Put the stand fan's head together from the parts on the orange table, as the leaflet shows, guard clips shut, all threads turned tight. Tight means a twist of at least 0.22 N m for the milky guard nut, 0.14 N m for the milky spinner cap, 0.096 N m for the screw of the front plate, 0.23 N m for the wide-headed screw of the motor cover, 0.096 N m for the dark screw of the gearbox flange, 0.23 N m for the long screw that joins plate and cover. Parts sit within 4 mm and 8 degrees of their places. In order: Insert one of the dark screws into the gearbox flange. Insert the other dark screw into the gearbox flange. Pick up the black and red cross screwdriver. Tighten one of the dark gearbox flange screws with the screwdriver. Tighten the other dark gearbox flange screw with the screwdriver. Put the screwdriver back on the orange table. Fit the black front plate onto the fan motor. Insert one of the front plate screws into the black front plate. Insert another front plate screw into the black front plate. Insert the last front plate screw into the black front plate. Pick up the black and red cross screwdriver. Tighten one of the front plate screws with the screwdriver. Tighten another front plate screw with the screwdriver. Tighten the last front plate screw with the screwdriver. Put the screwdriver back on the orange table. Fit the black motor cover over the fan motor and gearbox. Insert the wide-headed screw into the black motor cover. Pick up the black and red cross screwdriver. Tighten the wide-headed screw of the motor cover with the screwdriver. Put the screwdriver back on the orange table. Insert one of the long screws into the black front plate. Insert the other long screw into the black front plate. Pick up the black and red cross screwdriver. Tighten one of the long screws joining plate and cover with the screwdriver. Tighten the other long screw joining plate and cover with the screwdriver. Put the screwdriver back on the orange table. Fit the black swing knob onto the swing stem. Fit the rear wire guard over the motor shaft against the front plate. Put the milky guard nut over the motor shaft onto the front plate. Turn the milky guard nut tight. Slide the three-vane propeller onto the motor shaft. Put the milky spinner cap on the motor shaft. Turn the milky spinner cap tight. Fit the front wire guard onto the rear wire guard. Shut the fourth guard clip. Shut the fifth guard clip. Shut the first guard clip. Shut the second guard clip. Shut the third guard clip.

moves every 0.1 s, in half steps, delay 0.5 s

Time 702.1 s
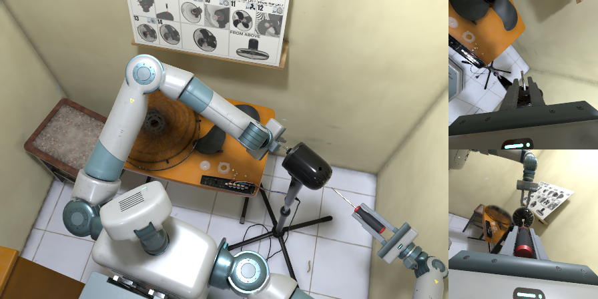C564 R594817349431503573562450561030e594784235 L536816407538587532562450561025e437728417

hold
hold
hold
hold
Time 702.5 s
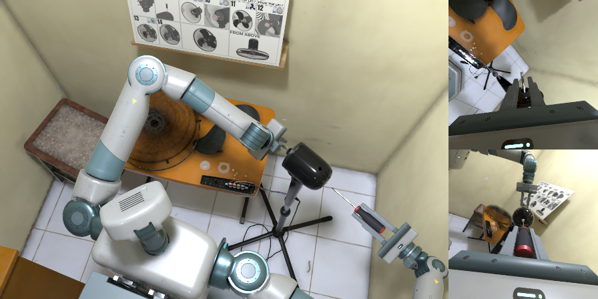C564 R594817350431503573562450561030e594784235 L538820409539586533562450561025e439732418

L497498501500500500475
hold
hold
hold
